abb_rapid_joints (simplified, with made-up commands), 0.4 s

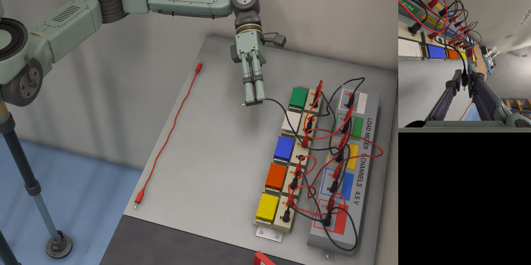R joints -67 83 84 83 32 75 10, 769 26 133, 5 -93 -37, -35 -36 86, 12. Torso joints 619. Base. Camera 621 -873 1084, 1 64 -77, 100 -2 -1
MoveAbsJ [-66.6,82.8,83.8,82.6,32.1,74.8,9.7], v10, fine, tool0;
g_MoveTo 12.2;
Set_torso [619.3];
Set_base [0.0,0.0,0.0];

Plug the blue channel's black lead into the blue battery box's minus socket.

MoveAbsJ [-77.6,75.4,87.6,103.9,36.3,41.5,3.0], v300, fine, tool0;
g_MoveTo 9.7;
Set_base [0.1,0.0,0.0];
